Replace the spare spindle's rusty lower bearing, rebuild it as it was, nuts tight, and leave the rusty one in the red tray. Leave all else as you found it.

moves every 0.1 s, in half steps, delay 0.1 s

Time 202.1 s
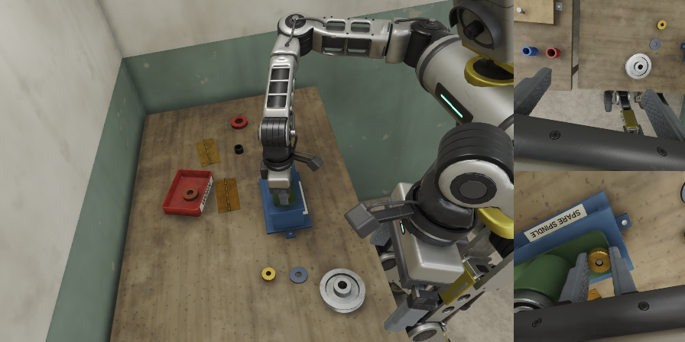C546 R493693413501600503470503405024e508620478 L526624315472596501505500600110e607589290

R500500500499622511500
R500500500501618507500
R500500500500618504500
R500500500500618504500
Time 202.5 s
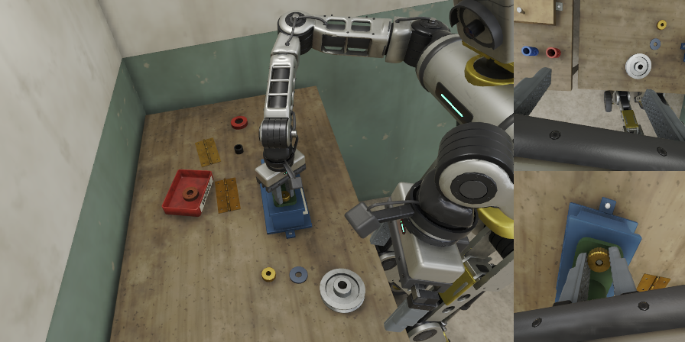C546 R493693413500600504408501461024e509618478 L526624315473596501505500600110e607589290

R500500500500618504500e501490498
R500500500501618507500
R500500500501618507500
R500500500501616507500
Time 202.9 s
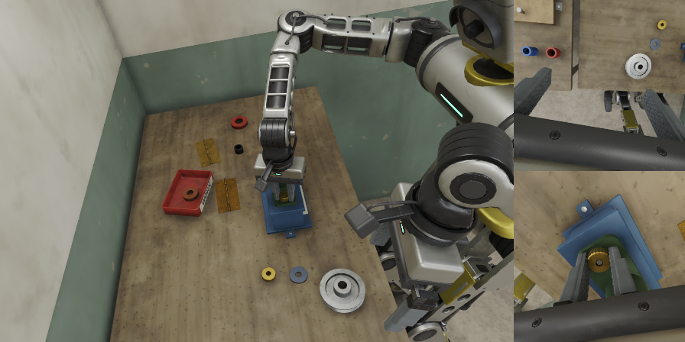C546 R493693413501600503410499545024e509617478 L526624315473596501505500600110e607589290

R500500500501616507500
R500500500502618505500e501486494
R499500502502618505500
R500500500500620509500
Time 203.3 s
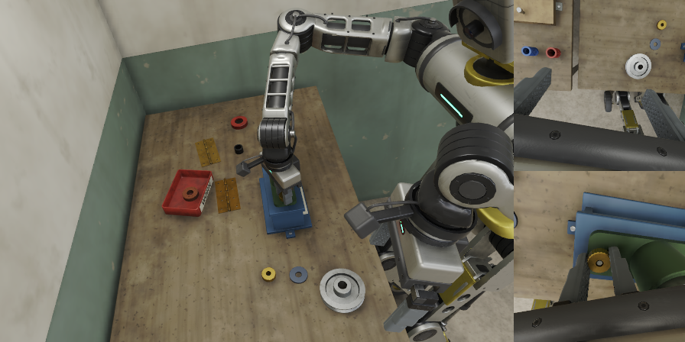C546 R492693413501600503474497597024e509615478 L526624315473596501505500600110e607589290

R500500500502618505500
R500500500503616504500
R502500501502612505500
R500500500499572506500
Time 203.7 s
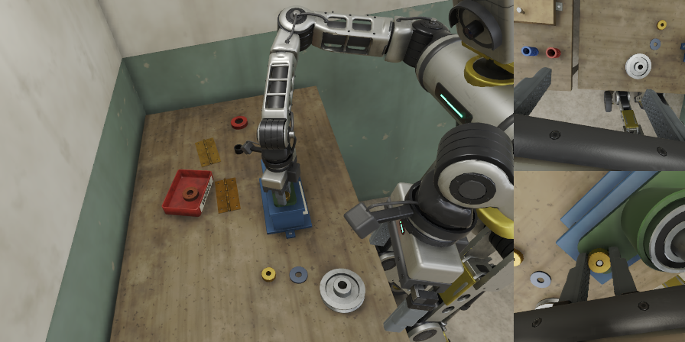C546 R492693413500600503555497583024e509614477 L526624315472596501505500600110e607589290

R500500500499528502500
R500500500500506500500
hold
R500500500500500500511
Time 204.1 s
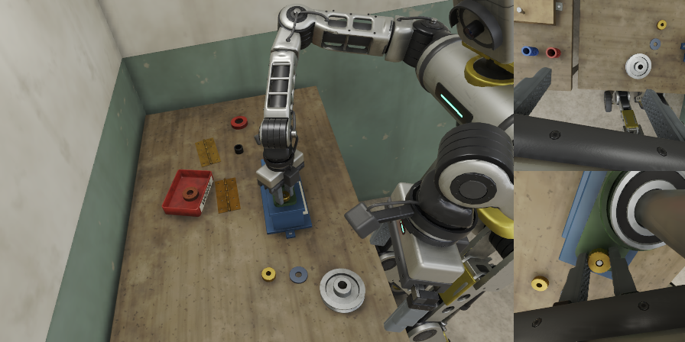C546 R492693413500600503572498569024e509614477 L526624315472596501505500600110e607589290

hold
hold
hold
R500500500500492500500
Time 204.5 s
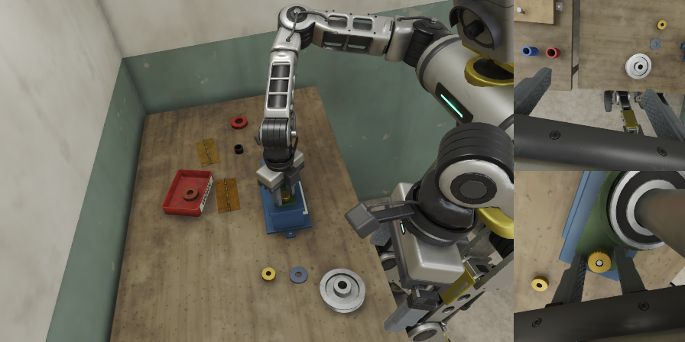C546 R492693413500600503572498569035e509614477 L526624315472596501505500600110e607589290

R500500500501454498500
R500500500501410498500e500500500
R500500500500388496500
R500498500500384496500
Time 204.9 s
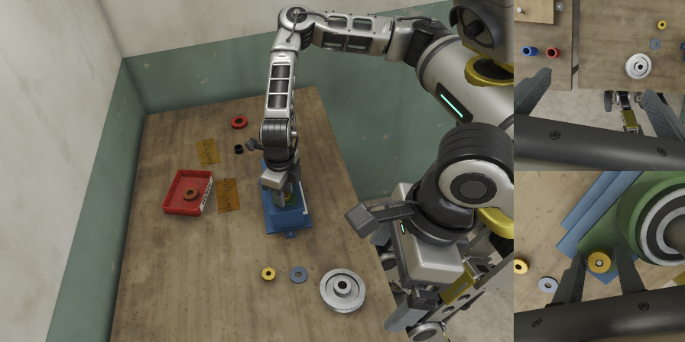C546 R493693413500600504526497596035e509614477 L526623315472596501505500600110e607589290

R500500500500386496500
R500500500499386497500
R500500500500384496500
R500500500500384496500e500500500
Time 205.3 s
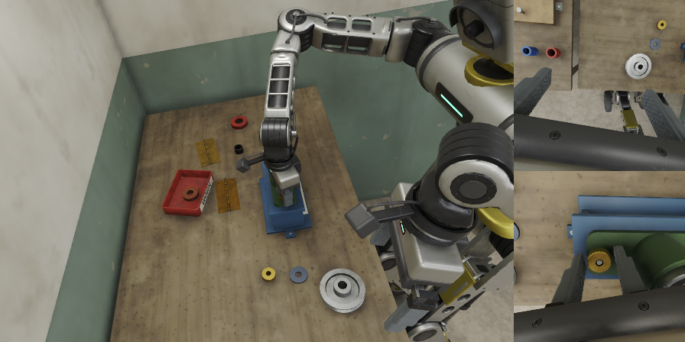C546 R493693413500600504446497584035e509617478 L526624315472596501505500600110e607589290

R497500501500384496500
R500500500499384497500
R500500500499384497500
R500500500500384496500
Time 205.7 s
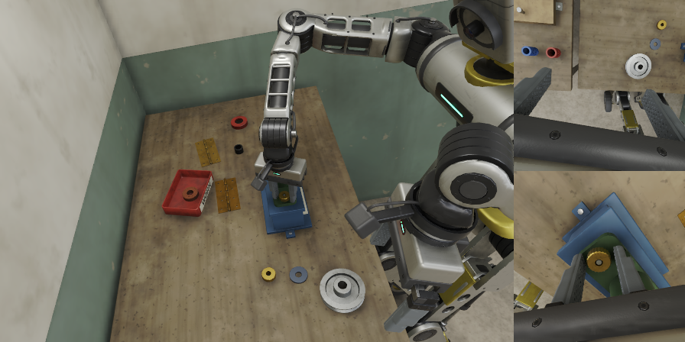C546 R493693413500600503403499525035e509617478 L526624315472596501505500600110e607589290

R500500500502386496500
R500500500500386496500e500500500
R500500500500384496500
R500500500500384496500
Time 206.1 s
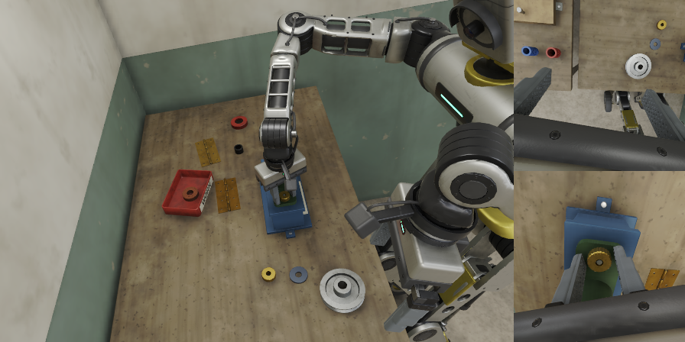C546 R492693413500600503423502436035e509618479 L526623315472596501505500600110e607589290

R500500500500384496500
R500500500499384497500
R500500500499384497500e500500500
R499500502502384496500
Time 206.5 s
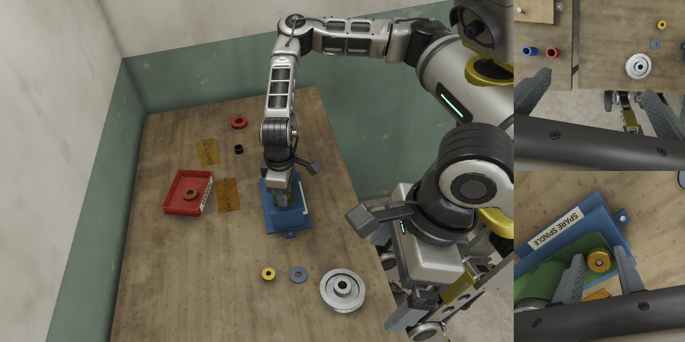C546 R493693413499600503497503400035e509619479 L526624315472596501505500600110e607589290

R500500500502386496500
R500502500500392496500
R500500500500424496500
R499500502501460498465
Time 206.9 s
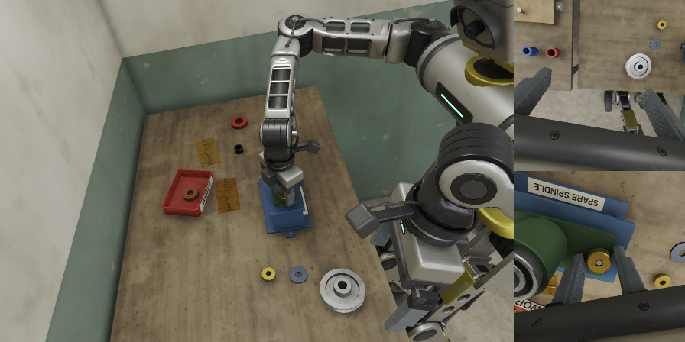C546 R492693413500600504564503423035e509621479 L526624315472596501505500600110e607589290

R500500500500484500500
hold
hold
R500500500500508500500
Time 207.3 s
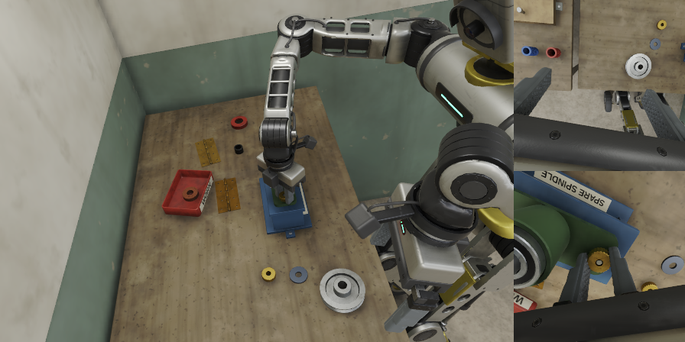C546 R493693413500600503569502428024e509621479 L526624315472596501505500600110e607589290

R500500500501548503500
R500500500500592504500e500490496
R500500500500614504500
R500500500500620509500
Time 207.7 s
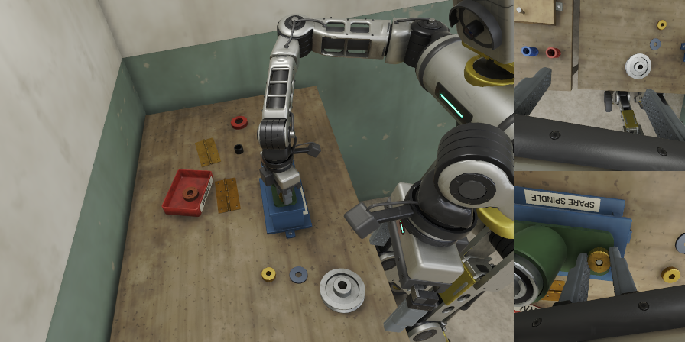C546 R493693413501600504533503406024e508620479 L526624315473596501505500600110e607589290

R499500502501618507500
R500500500502616505500
R500500500502616505500
R500500500498620508500e502488501
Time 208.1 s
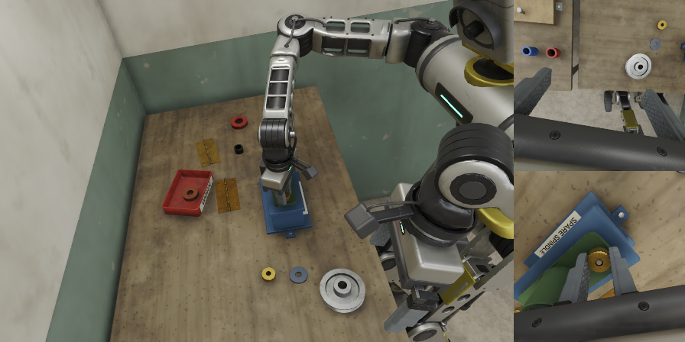C546 R492693413500600504441503419024e509619479 L526624315472596501505500600110e607589290

R500500500500618504500
R500500500500618504500
R500500500500618504500
R500500500502618505500
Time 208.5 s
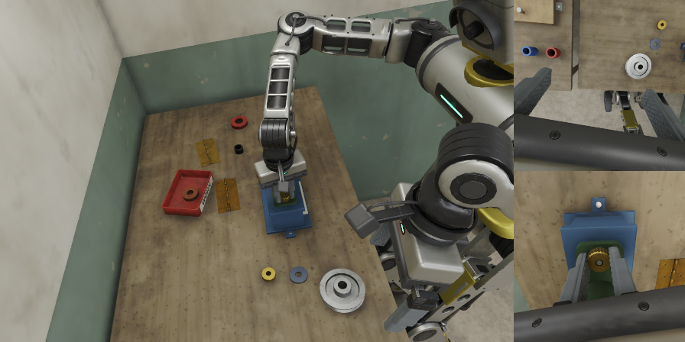C546 R493693413501600503400501492024e509618478 L526624315473596501505500600110e607590290

R500500500501618507500
R500500500501618507500e501488498
R500500500501618507500
R500500500501616507500
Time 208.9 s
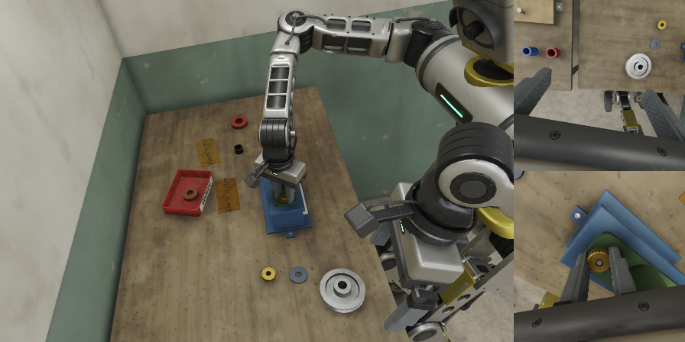C546 R493693413501600503429499571024e509617478 L526623315472596501505500600110e607589290

R500500500502616505500
R499500502502618505500e500490496
R500500500500620509500
R500500500502618505500
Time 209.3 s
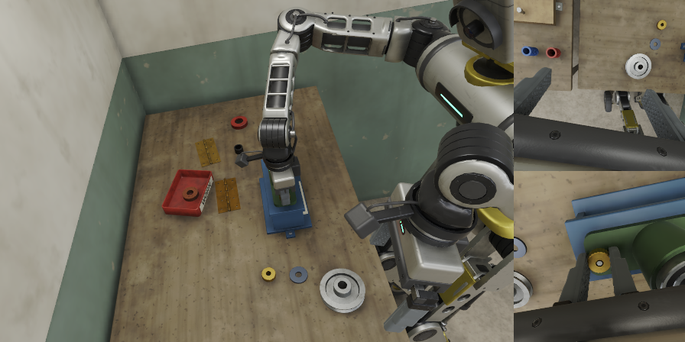C546 R492693413500600502506498600024e509615478 L526623315472596501505500600110e607589290

R500500500503618504500e501488494
R502500501502612505500
R500500500500572504500
hold
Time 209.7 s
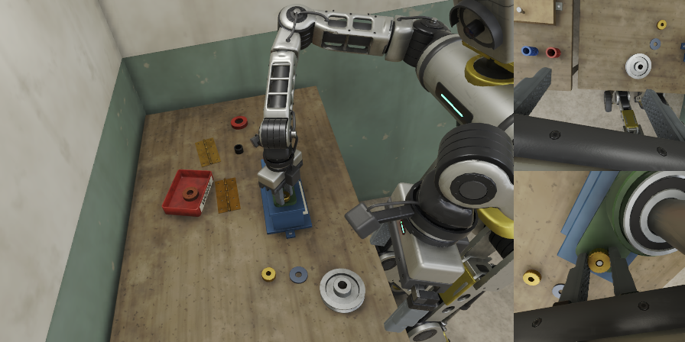C546 R492693413500600503571498571024e509614477 L526624315473596501505500600110e607589290

R500500500500506500500
hold
hold
R500500500500500500511
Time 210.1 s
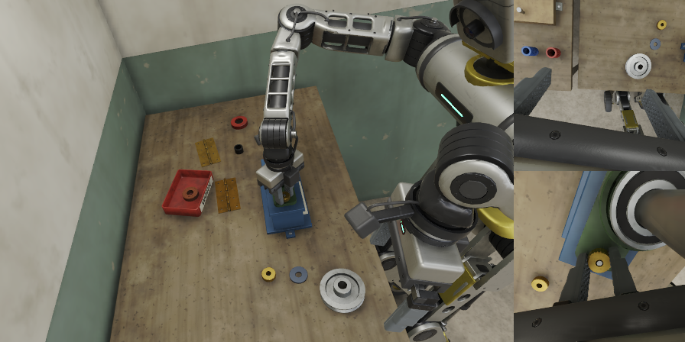C546 R492693413500600503572498569024e509614477 L526624315472596501505500600110e607589290

hold
hold
hold
R500500500500492500500
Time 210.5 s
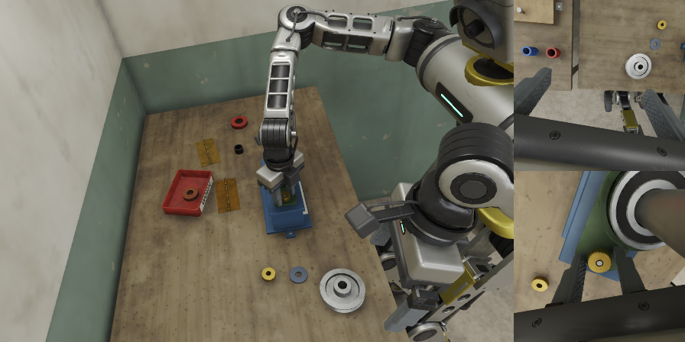C546 R492693413500600503572498569035e509614477 L526624315472596501505500600110e607589290

R500500500501452498500
R500500500501410498500
R500500500499390497500
R500500500500386496500e499506502
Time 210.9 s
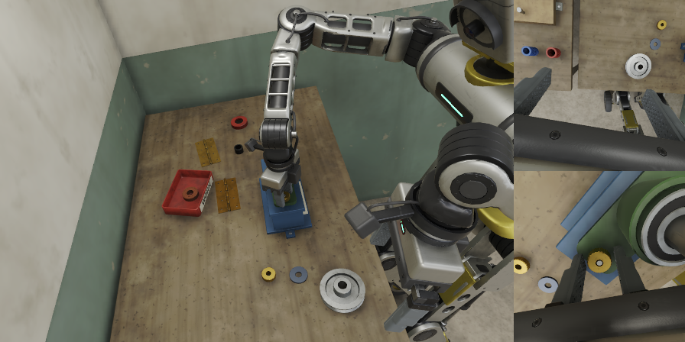C546 R493693413500600503527497596035e509615478 L526624315472596501505500600110e607589290

R499500502502384496500
R500500500500384496500
R500500500500384496500
R500500500500384496500e500502500
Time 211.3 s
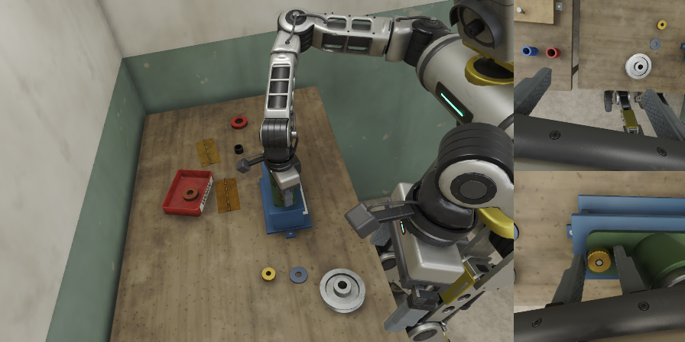C546 R493693413500600504446497584035e509617478 L526624315472596501505500600110e607589290

R500500500500384496500
R500500500499384497500
R500500500499384497500
R500500500500384496500
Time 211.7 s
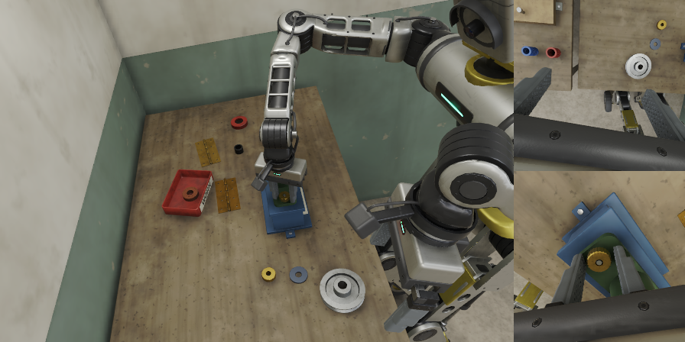C546 R493693413499600503401499515035e509618479 L526624315473596501505500600110e607589290

R500500500500384496500
R498500499500386496500e500500500
R500500500502386496500
R500500500502384496500
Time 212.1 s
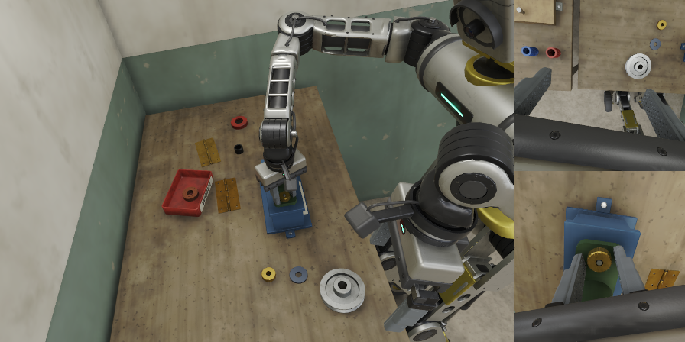C546 R492693413500600504423502437035e509618479 L526624315472596501505500600110e607589290

R500500500500384496500
R500500500500384496500
R500500500500384496500
R499500502500384496500e501498503
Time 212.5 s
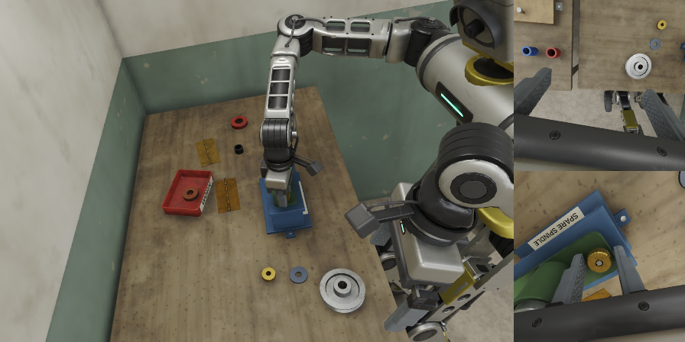C546 R493693413499600504486504401035e509620479 L526624315472596501505500600110e607589290

R499500502500386496500
R500500500500392496500
R501500498501424498500
R500500500500460500465
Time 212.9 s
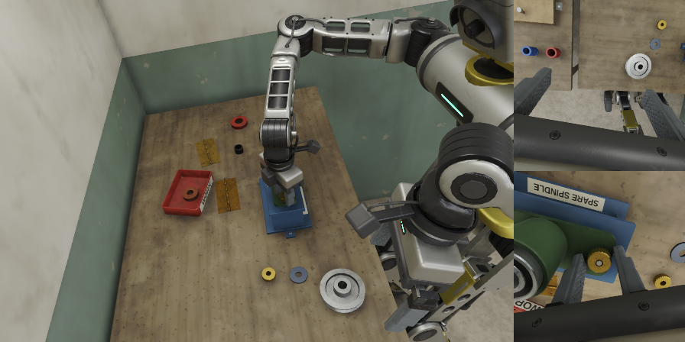C546 R492693413500600504561503421035e509620479 L526624315472596501505500600110e607589290

R500500500500484500500
hold
hold
R500500500500508500500
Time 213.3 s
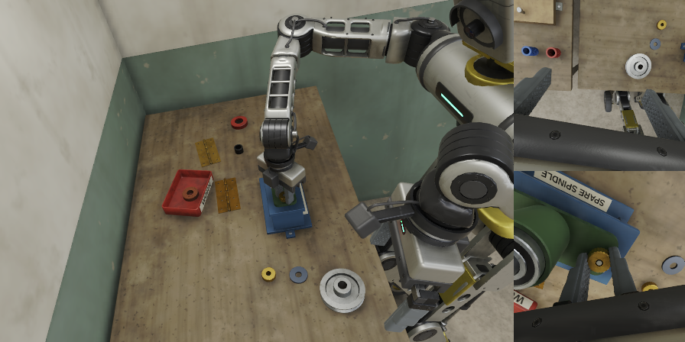C546 R493693413499600504569503428024e509620479 L526624315472596501505500600110e607589290

R500500500500548500500
R500500500499592502500
R500500500500612504500e500492496
R500500500500616504500
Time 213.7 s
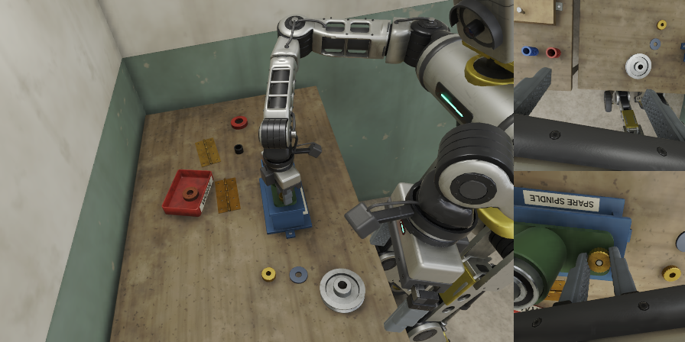C546 R493693413501600503522503402024e509620479 L526624315473596501505500600110e607589290

R499500502502618505500
R499500502502618505500
R499500502502618505500
R500500500500620509500e501486498
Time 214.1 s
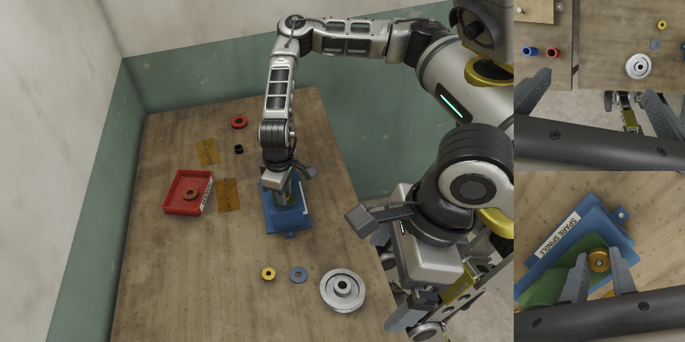C546 R493693413501600503450503414024e509620479 L526624315472596501505500600110e607589290

R499500502502618505500
R499500502500616504500
R499500502500616504500
R499500502502618505500
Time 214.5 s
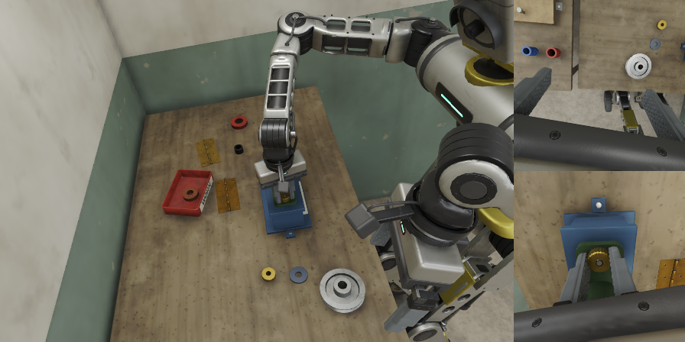C546 R493693413501600503400501492024e509618479 L526624315473596501505500600110e607589290

R499500502502618505500
R499500502501618507500e500490496
R499500502501618507500
R499500502503618506500
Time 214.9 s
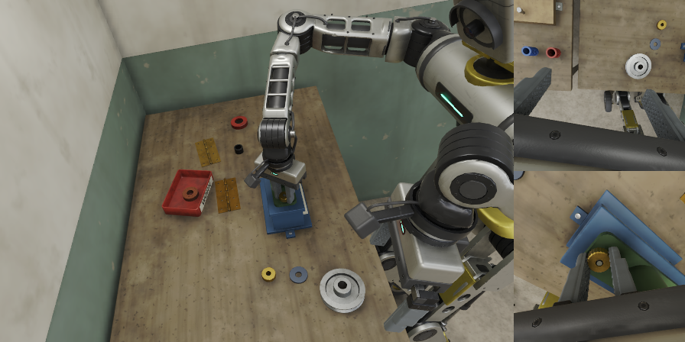C546 R493693413501600502429499570024e509617479 L526623315472596501505500600110e607589290

R499500502503616506500
R499500502503616506500e500486491
R500500500501620507500
R500500500502618505500
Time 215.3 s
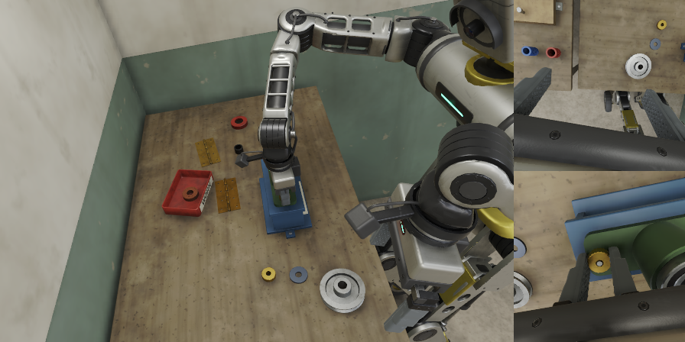C546 R492693413501600502507497600024e509615478 L526624315473596501505500600110e607589290

R500500500502618505500
R502500501502612505500
R500500500500572504500
R500500500502532501500
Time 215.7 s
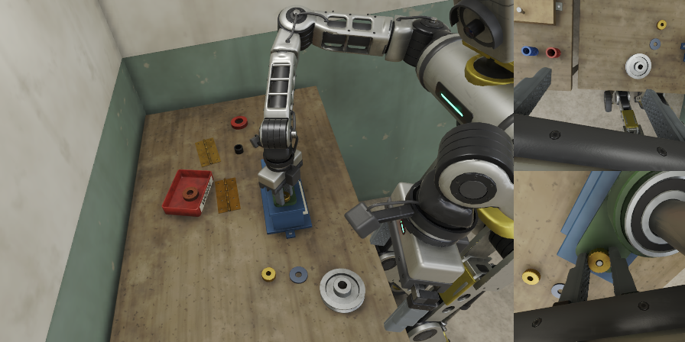C546 R492693413500600503569498573024e509615478 L526624315473596501505500600110e607589290

hold
hold
R500500500500504500510
hold
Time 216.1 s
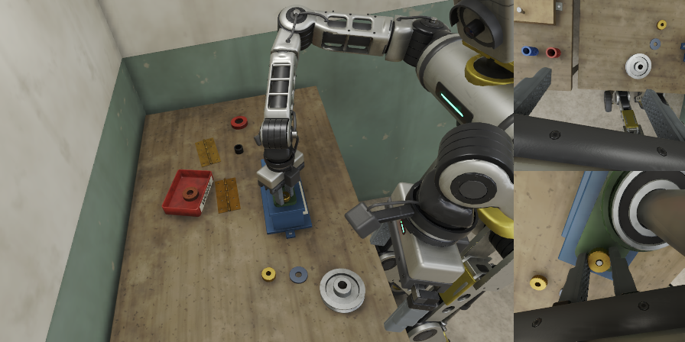C546 R492693413499600503571498570033e509614477 L526624315472596501505500600110e607589290

hold
R500500500
R500496500
R500470500e504478500
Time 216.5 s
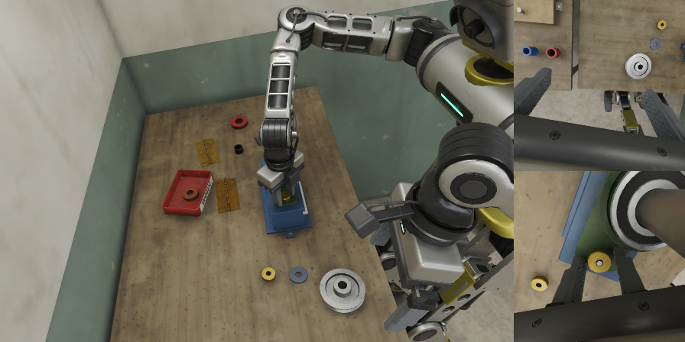C546 R492693413499600503572498569035e509614477 L526624315472596501505500600110e607589290

R500438500
R500412500
R501398503
R499392506501496498500
